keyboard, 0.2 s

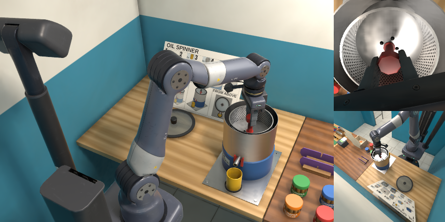R 241 836 946, 1 100 0, -13 0 99, 34. Base. Camera 1065, -5 63 77, 100 7 0

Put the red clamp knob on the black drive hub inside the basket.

> f5 x33
